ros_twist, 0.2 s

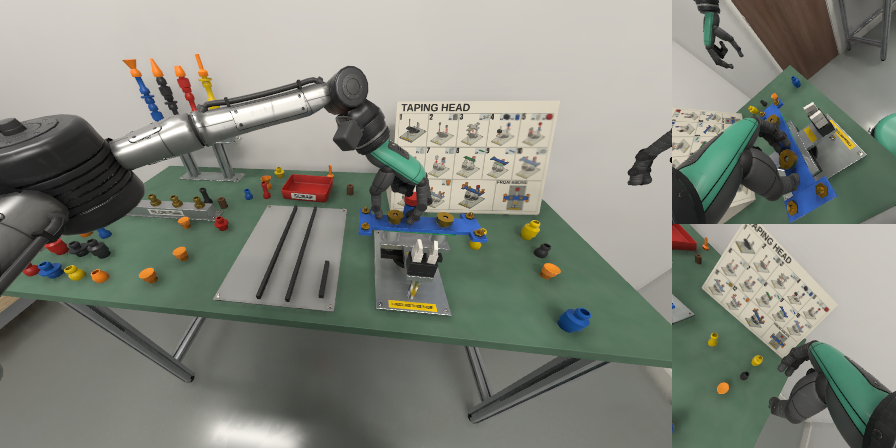R 527 -457 216, -1 0 -100, 99 17 -1, 40, tips 15 19 124, 23 74 126, 7 75 125, -10 41 66, -21 39 60. L 507 -55 147, -1 2 -100, 3 100 2, 41, tips 16 -19 124, 25 -75 125, 5 -75 125, -10 -41 59, -22 -40 54. Base. Head 7 31. Camera 164 11 410, 75 10 -65, 12 -99 -2

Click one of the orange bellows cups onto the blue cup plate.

right_twist: {linear: {x: 0.000, y: 0.000, z: 0.000}, angular: {x: 0.00, y: 0.00, z: 0.00}}
right_gripper: {position: 0.040}
right_thumb: {thumb_x: 0.000, thumb_y: 0.000, thumb_z: 0.000}
right_index: {index_x: 0.000, index_y: 0.000, index_z: 0.000}
right_middle: {middle_x: 0.000, middle_y: 0.000, middle_z: 0.000}
right_ring: {ring_x: 0.000, ring_y: 0.000, ring_z: 0.000}
right_little: {little_x: 0.000, little_y: 0.000, little_z: 0.000}
left_twist: {linear: {x: 0.000, y: 0.000, z: 0.000}, angular: {x: 0.00, y: 0.00, z: 0.00}}
left_gripper: {position: 0.041}
left_thumb: {thumb_x: 0.000, thumb_y: 0.000, thumb_z: 0.000}
left_index: {index_x: 0.000, index_y: 0.000, index_z: 0.000}
left_middle: {middle_x: 0.000, middle_y: 0.007, middle_z: -0.001}
left_ring: {ring_x: 0.000, ring_y: -0.004, ring_z: -0.006}
left_little: {little_x: -0.001, little_y: -0.002, little_z: -0.005}
cmd_vel: {linear: {x: 0.000, y: 0.000}, angular: {z: 0.00}}
head: {pan: 0.00, tilt: 0.00}
